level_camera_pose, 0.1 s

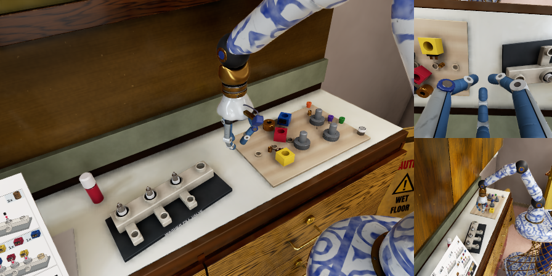R 38 447 547, 0 100 0, -100 0 0, 22, tips 0 -19 147, 17 10 147, -16 9 147. Base. Camera 562, -6 62 78, 100 9 0
R510612387500600500400500500022t500500500i500500500m500500500 B500500500

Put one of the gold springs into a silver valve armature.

R521613393500600500400500501022
